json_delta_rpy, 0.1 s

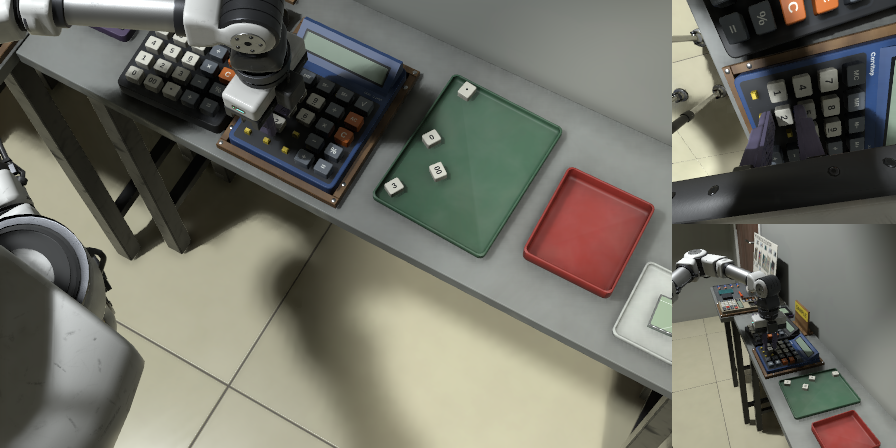R 614 30 47, -1 0 -100, 100 9 -1, 23. Camera 162 -487 1278, 28 28 -92, 59 -81 -6

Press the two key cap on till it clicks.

{"arm": {"position": {"x": 0.0, "y": 0.0, "z": 0.3}, "grip": 0.28}}
